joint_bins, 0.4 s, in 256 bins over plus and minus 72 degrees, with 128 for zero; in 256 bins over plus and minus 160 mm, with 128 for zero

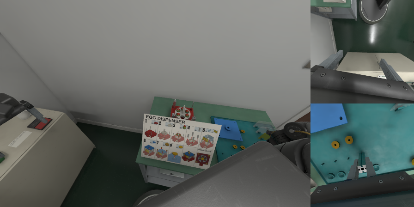R joints 101 110 -145 92 -46 -6 -75, 118 -683 69, 0 0 -100, -55 -83 0, 20. L joints 139 39 -123 124 -70 31 -145, 430 279 461, 0 0 -100, -71 71 0, 110. Torso joints 921. Base. Camera 124 -31 777, 63 -26 -73, -38 -93 0

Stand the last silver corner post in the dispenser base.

119 127 155 141 108 125 141 0 129 128 128 127 127 129 127 255 124 128 128 128
